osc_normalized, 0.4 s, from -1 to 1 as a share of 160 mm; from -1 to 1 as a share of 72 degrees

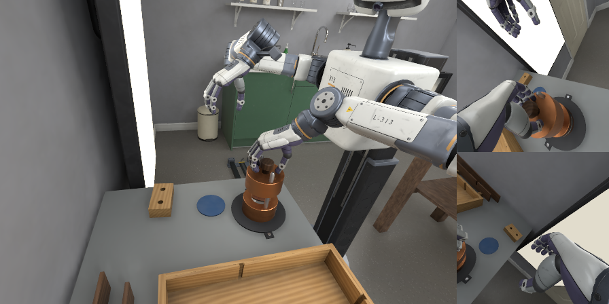R 499 -16 272, 1 0 -100, 98 18 1, 71, tips 15 4 124, 21 89 125, 4 90 126, -12 90 122, -28 92 108. L 415 161 170, 4 2 -100, -84 54 -2, 43, tips 15 -19 124, 22 -77 125, 4 -76 125, -12 -72 122, -28 -75 109. Camera 655 618 529, -22 -81 -54, -97 22 7

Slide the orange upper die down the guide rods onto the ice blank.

[0.000, 0.000, 0.000, 0.000, 0.000, 0.000, -0.48, 0.000, 0.000, 0.000, 0.000, 0.000, 0.000, 0.000, 0.000, 0.000, 0.000, 0.000, 0.000, 0.000, 0.000, 0.000, 0.002, 0.000, 0.026, 0.000, 0.000, 0.000, 0.07, 0.000, -0.007, 0.001, 0.000, 0.006, 0.001, 0.000, 0.006, 0.000, 0.000, -0.014, 0.000, 0.000, -0.006, 0.001]
